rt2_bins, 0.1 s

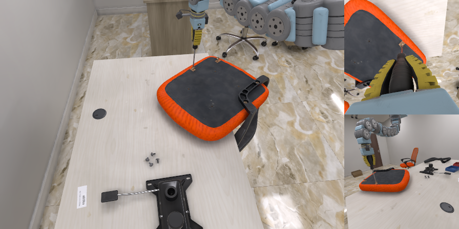R 790 93 252, 1 0 -100, 96 -27 1, 17. Base. Camera -20 592 854, 57 -25 -78, -43 -90 -2

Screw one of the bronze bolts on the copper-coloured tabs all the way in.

0 128 128 128 129 129 172 243 128 128 128
